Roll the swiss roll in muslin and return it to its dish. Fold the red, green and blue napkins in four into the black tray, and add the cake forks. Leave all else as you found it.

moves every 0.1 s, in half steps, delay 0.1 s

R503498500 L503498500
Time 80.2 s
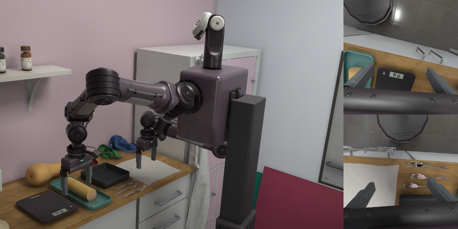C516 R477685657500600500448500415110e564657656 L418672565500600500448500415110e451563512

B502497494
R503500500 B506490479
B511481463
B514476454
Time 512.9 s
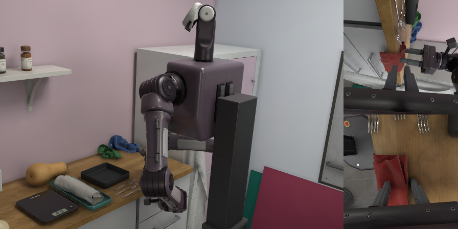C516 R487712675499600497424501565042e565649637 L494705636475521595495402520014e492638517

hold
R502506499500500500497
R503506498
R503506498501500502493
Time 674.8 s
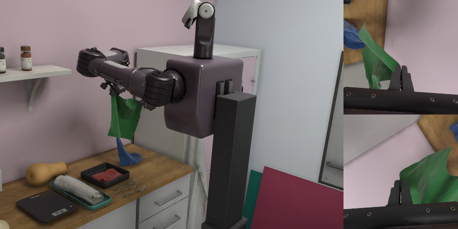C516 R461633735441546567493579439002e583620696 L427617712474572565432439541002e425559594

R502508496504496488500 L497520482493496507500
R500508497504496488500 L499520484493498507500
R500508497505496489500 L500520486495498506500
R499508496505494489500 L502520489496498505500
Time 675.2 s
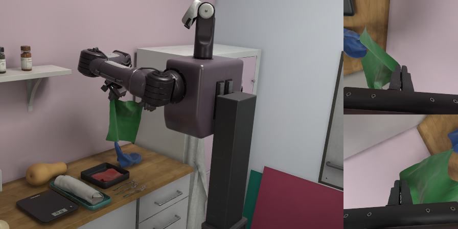C516 R461635735443549567502581442002e582620696 L427622709469574560435438543002e426559596

R502508496504494488500 L505520489495498503500
R504508495504496488500 L509518489495500503500
R505508494505496487500 L511518488495500503500
R508508494505494487500 L512520486497498502500
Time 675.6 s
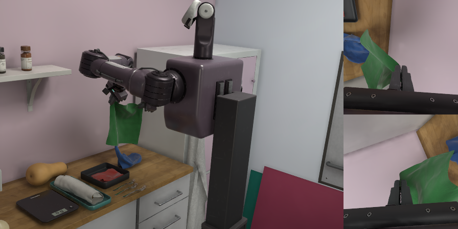C516 R461637735445552566511582445002e581620696 L427627707466575557436437545002e427561598

R508510494505492487500 L512522486497498502500e508502511
R510512493505492487500 L514522485495498503500
R513512494505492487500 L516520484494498502500
R514510492505492487500 L517520483496498501500
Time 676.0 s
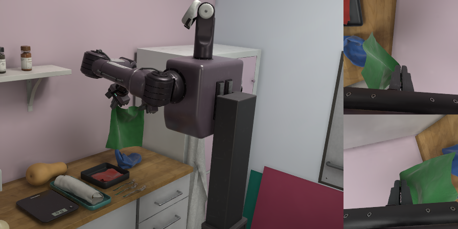C516 R463639735447555565523583449002e582620696 L430632705464576554437438546002e428561600

R514510492505492487500 L519520485497498502500
R514510492505492487500 L520520483494500502500
R514510492505492487500 L519520482496500501500
R514510492505494487500 L519520482496498501500
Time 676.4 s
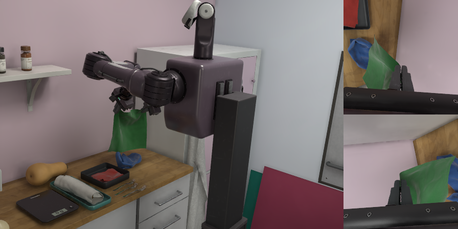C516 R466642734449557564534582454002e584619696 L434637702462578550437439548002e429563602

R514510492505494487500 L519520482496498501500
R514510492504492488500 L519518485496498501500
R514508492504492488500 L517516486
R513508494505494489500 L517514486498500501500
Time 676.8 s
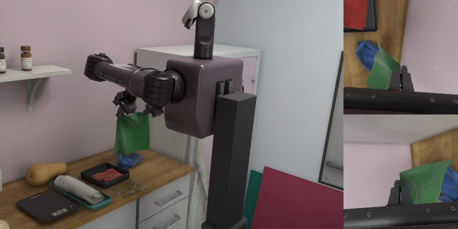C516 R469645733451560563545580459002e585619696 L438641699461579547437440549002e431565603

R513506494503496490500 L515512487497500500500
R510504493503496493500 L514510488497500500500
R508504494503496493500 L512508489498500501500
R507504495503496493500 L510508490498500501500
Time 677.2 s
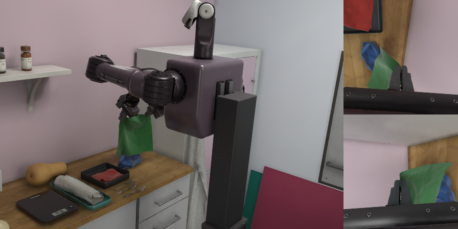C516 R472647732453562563552577463002e587618696 L442644697461580545437441550002e431566604

R507502495 L507504493
R504500495500498497500 L504502495
L501500494500498500500
L499498496
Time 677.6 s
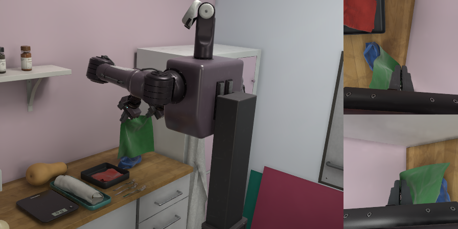C516 R473647732454563563555576465002e587618696 L443646696461581544437441551002e432567605

L500498497500500500500
L500498497
hold
hold
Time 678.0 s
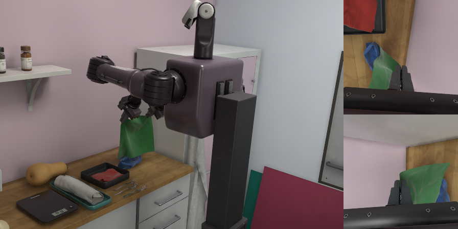C516 R473648732454563563555575465002e587618696 L443646696461581544437442551002e432567605

hold
hold
L499496498
hold
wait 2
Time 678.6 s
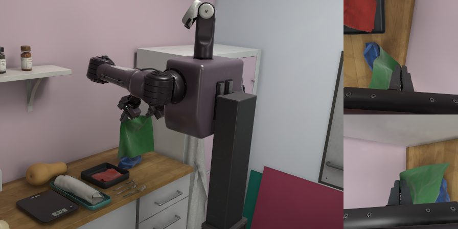C516 R473648732454563563555575465002e587618696 L443646696461581544437442551002e432567605

hold
hold
hold
hold
